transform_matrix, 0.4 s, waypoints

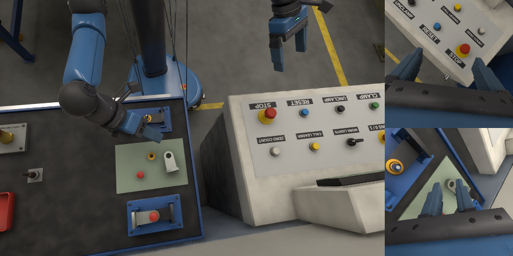R 564 -196 87, 39 53 -75, 56 51 65, 28. L 511 244 193, 61 22 -76, 34 -94 0, 94. Base. Camera 721 -206 676, -23 20 -95, 39 92 10
right matrix: -0.727 0.564 0.391 0.564 0.679 0.506 0.532 -0.196 0.102 0.652 -0.751 0.087; gripper: 0.028
left matrix: 0.719 0.340 0.606 0.511 0.259 -0.940 0.221 0.244 0.645 -0.002 -0.765 0.193; gripper: 0.094
base: 0.000 0.000 0.000

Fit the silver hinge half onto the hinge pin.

right matrix: -0.953 -0.011 0.303 0.598 0.178 0.791 0.586 -0.197 -0.246 0.612 -0.752 0.088
